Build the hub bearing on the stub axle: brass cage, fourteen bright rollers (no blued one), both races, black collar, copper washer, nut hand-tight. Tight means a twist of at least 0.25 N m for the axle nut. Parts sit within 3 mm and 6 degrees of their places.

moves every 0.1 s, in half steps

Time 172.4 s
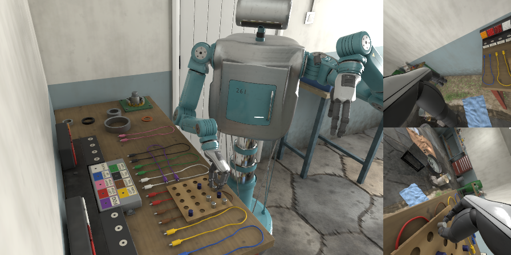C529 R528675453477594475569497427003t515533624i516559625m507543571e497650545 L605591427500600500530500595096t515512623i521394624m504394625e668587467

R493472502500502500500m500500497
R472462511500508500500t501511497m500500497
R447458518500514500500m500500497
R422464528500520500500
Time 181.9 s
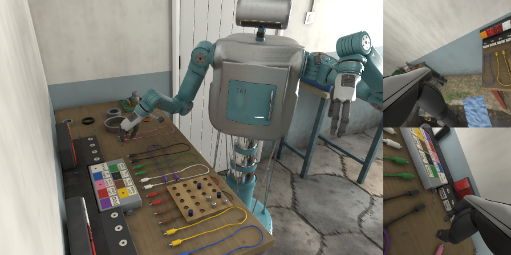C529 R435667518475594524425497434013t515527625i516567625m506543574e493652582 L605591428500600500530500595096t515512623i521394624m504394625e668587467

R557500400500480500500
R561502401498480499500
R566502406499480498500e504504443
R571502410501478498500
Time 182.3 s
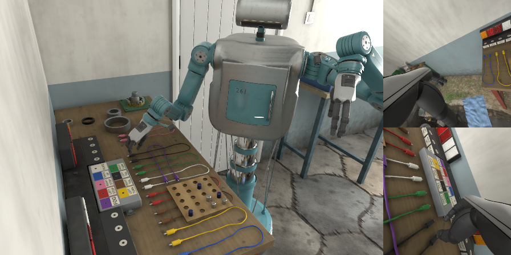C529 R447667497472594520435497424013t515527625i516567625m506543574e493653569 L605591427500600500530500595096t515512623i521394624m504394625e668587467

R574502413500478500500
R578502414498480499500
R581500417498482499500
R585500420498480499500e504492449
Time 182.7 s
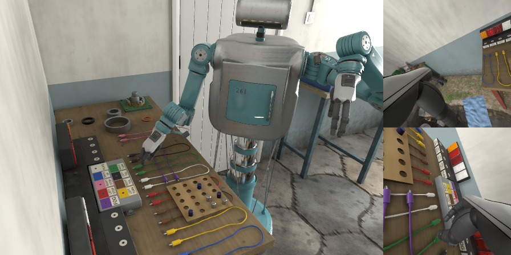C529 R461667481469594516446497416013t515527625i516567625m506543574e497653556 L605591428500600500530500595096t515512623i521394624m504394625e668587467

R587502425500480500500e486486453
R586502429500482500500e487482451
R592502432499482498500e494482446
R596502433499482498500e499480444
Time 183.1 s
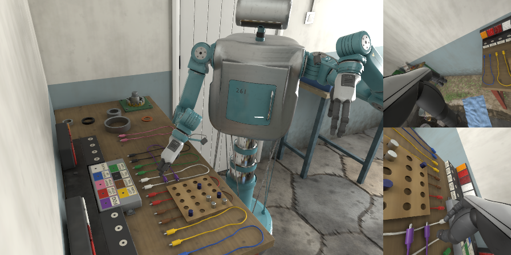C529 R482667462467594511460497409013t515527625i516567625m506543574e495650545 L605591428500600500530500595096t515512623i521394624m504394625e668587467

R597504436501482498500e496474441
R598502440501482498500e495468436
R597504444498482499500e508470440
R598504446498484499500e533478447
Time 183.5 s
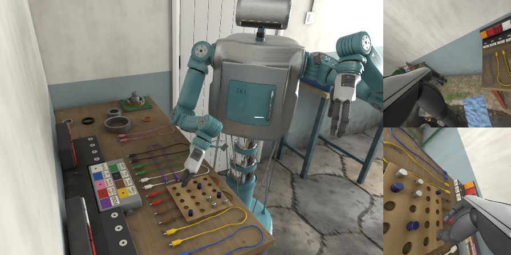C529 R503668449465594507472497404013t515527625i516567625m506543574e495644532 L605591427500600500530500595096t515512623i521394624m504394625e668587467

R592504453499486498500
R577506461501486498500
R551508475
R527506487498496499500
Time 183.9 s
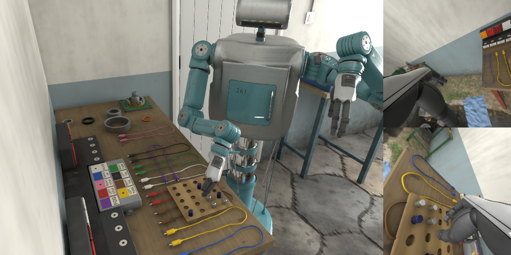C529 R519669441465594505480498402013t515527625i516567625m506543574e505641524 L605591427500600500530500595096t515512623i521394624m504394625e668587467

R509504496
hold
hold
R500500500
hold
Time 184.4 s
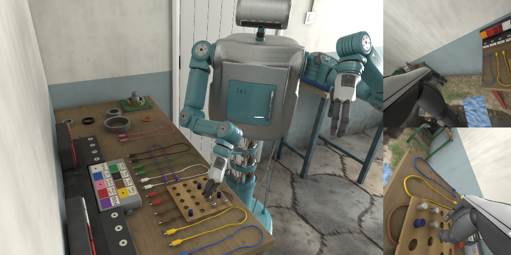C529 R520670440466594503481497402013t515527625i516567625m506543574e505641524 L605591428500600500530500595096t515512623i521394624m504394625e668587467

hold
R504510499
R509520498
R509524498
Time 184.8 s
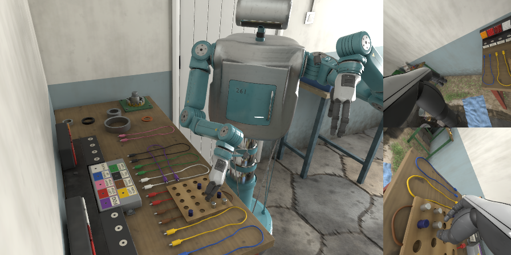C529 R522673440466594503481497402013t515527625i516567625m506543574e506641524 L605591428500600500530500595096t515512623i521394624m504394625e668587467

R507524498
R502516499
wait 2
Rt500504500i499498500
Rt500506500i500496500
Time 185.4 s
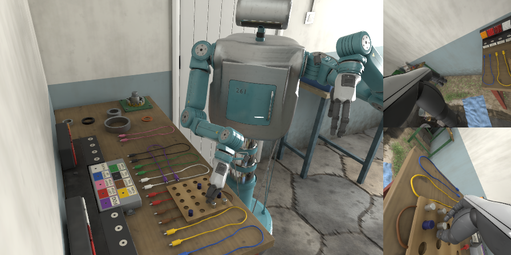C529 R522675440466594503481497402013t515527625i516567625m506543574e507642525 L605591428500600500530500595096t515512623i521394624m504394625e668587467

Ri500495500
Rt500501500i500497500
Rt500505499i500496499
Rt500501500i500498500
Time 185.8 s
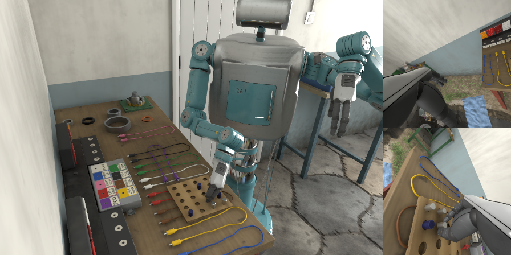C529 R522675440466594503481497402006t515532625i515562625m506543574e507642525 L605591428500600500530500595096t515512623i521394624m504394625e668587467

Rt500505499i500496499
Rt501509497i502491497m500500497
R500498500t501513496i502488496
R500490500m500500497
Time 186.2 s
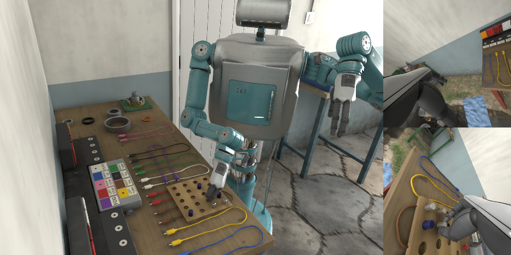C529 R522675440466594503481497402002t515534624i516560625m506543572e507642525 L605591427500600500530500595096t515512623i521394624m504394625e668587467

R495480503t501512496i501489496m500500497
R478478512500504500500m500500497
R454480524500510500500m500500497
R429486540500516500500
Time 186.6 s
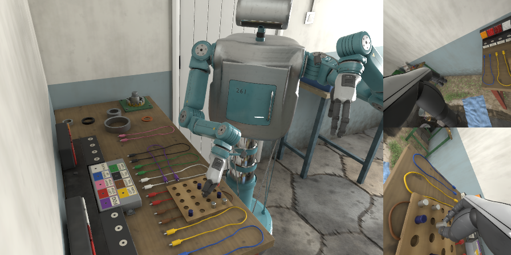C529 R517671442466594504478496403002t515535624i516560625m506544569e504642526 L605591427500600500530500595096t515512623i521394624m504394625e668587467

R413490552502520501500m500500497
R407492557502524501500e444510543
R407492559500524500500
R407494563500524500500m500500497
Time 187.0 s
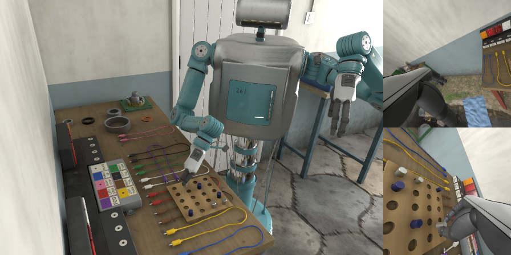C529 R498669454467594510462497407002t515535624i516560625m506544566e493645536 L605591427500600500530500595096t515512623i521394624m504394625e668587467

R409496566502524501500
R410496568502524501500
R414496571500526500500m500501499
R416496572500526500500
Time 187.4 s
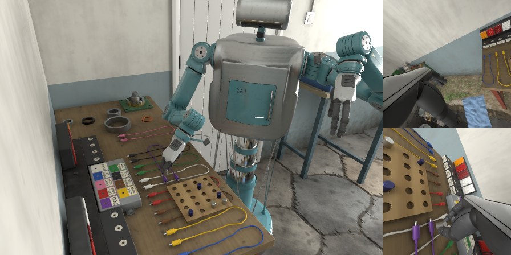C529 R479668469470594515446497416002t515535624i516560625m506544563e484646548 L605591427500600500530500595096t515512623i521394624m504394625e668587467

R419496575502526501500
R420496577501526502500e459490563
R423496582501526502500e461488566
R424496585500526500500
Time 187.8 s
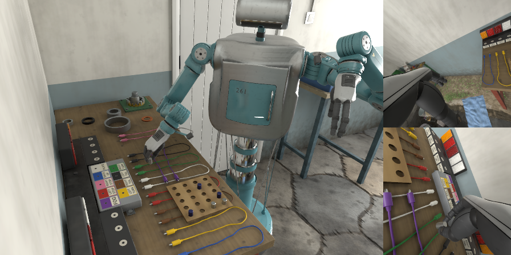C529 R462667486473594521432497427002t515535624i516560625m506545563e476644562 L605591427500600500530500595096t515512623i521394624m504394625e668587467

R428496586500526500500
R434496587502526501500
R437496590502526501500
R439496593502526501500
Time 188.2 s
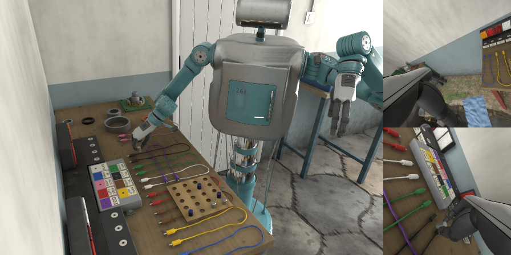C529 R448666506478594526419497442002t515535624i516560625m506545563e472642577 L605591427500600500530500595096t515512623i521394624m504394625e668587467

R442496596500528500500
R445496599500528500500
R449496600502526501500
R453496601501526502500
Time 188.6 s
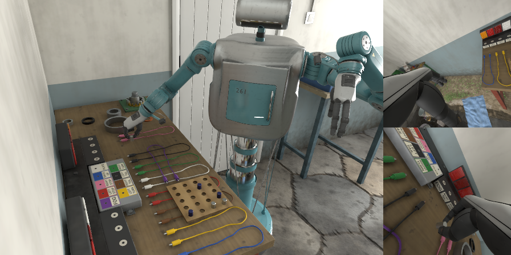C529 R437666527484594530409497459002t515535624i516560625m506545563e472638594 L605591428500600500530500595096t515512623i521394624m504394625e668587467

R458496605501526502500e522480570
R462498606502528501500e527480568
R466498607502528501500
R468496607502526501500
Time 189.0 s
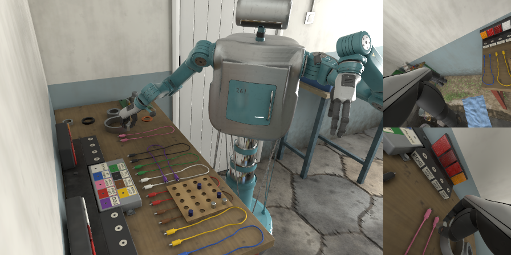C529 R429665549490594532403497478002t515535624i516560625m506545563e479634608 L605591428500600500530500595096t515512623i521394624m504394625e668587467

R474496609502526501500
R478498610500526500500
R479498611500526500500e547484548
R484498610502524501500
